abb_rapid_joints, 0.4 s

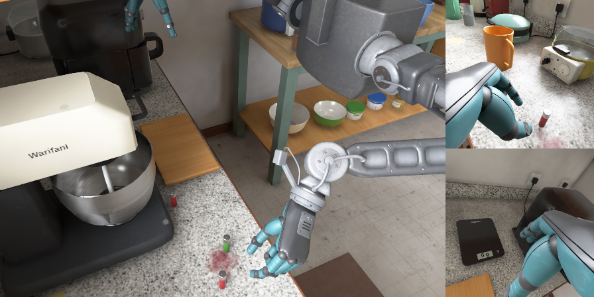R joints 130 17 -101 80 -90 98 -76, 575 -53 303, 10 13 -99, 72 -69 -2, 96, tips 15 -12 123, 21 106 124, 4 106 125, -13 107 122. L joints -9 98 5 117 45 -60 128, 563 486 78, 59 -22 -78, -35 -94 0, 19, tips 15 -23 125, 16 -70 125, 6 -43 74, -10 -40 66. Torso joints 581. Camera 756 766 669, -30 -67 -68, -91 41 0
T_ROB_R: MoveAbsJ [130.3,16.5,-101.1,80.1,-89.9,98.5,-76.3], vmax, fine, tool0;
T_ROB_R: g_MoveTo 96.0;
T_ROB_R: Set_thumb [14.9,-12.0,123.1];
T_ROB_R: Set_index [21.1,105.6,124.2];
T_ROB_R: Set_middle [3.9,106.3,125.3];
T_ROB_R: Set_ring [-12.6,106.7,121.6];
T_ROB_L: MoveAbsJ [-9.4,97.8,4.5,116.9,45.0,-59.6,128.4], vmax, fine, tool0;
T_ROB_L: g_MoveTo 18.6;
T_ROB_L: Set_thumb [14.7,-23.2,124.7];
T_ROB_L: Set_index [15.5,-70.0,125.2];
T_ROB_L: Set_middle [6.1,-43.5,74.4];
T_ROB_L: Set_ring [-10.0,-40.4,66.0];
Set_torso [581.3];

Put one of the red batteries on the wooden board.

T_ROB_L: MoveAbsJ [-29.9,110.3,15.9,110.5,45.4,-51.2,139.6], vmax, fine, tool0;
T_ROB_L: Set_thumb [15.1,-23.6,123.9];
T_ROB_L: Set_index [15.5,-70.6,124.9];
T_ROB_L: Set_middle [6.0,-43.5,74.5];
T_ROB_L: Set_ring [-10.2,-40.4,66.5];
